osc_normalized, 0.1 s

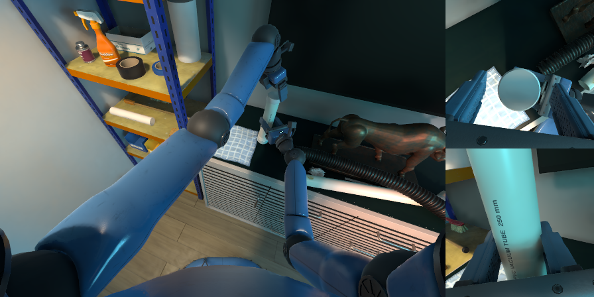R 703 -206 180, 95 32 0, 32 -95 0, 49. L 701 -205 330, 20 -37 -91, -88 -48 0, 80. Camera 105 0 757, 60 0 -80, 0 -100 0

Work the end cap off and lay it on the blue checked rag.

[0.000, 0.000, 0.000, 0.000, 0.000, 0.000, 0.16, 0.005, -0.003, -0.034, 0.000, 0.000, 0.000, -0.70]
